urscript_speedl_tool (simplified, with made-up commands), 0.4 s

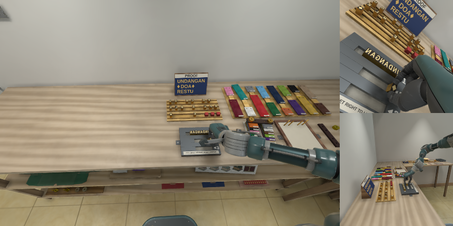R 194 618 335, -1 100 7, -5 -7 100, 5, tips 16 33 124, 15 62 125, 7 45 62, -10 42 56, -22 41 51. Base. Camera 651, 0 78 62, 100 0 0

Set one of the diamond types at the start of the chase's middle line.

speedl(in_tool([-0.001, 0.002, 0.002, 0.03, 0.01, 0.00]), a=5)
rq_move(255)
set_thumb([0.000, 0.000, 0.000])
set_index([0.000, 0.000, 0.000])
set_middle([0.000, 0.000, 0.000])
set_ring([0.000, 0.000, 0.000])
set_little([0.000, 0.000, 0.000])
set_base([0.000, 0.000, 0.000])
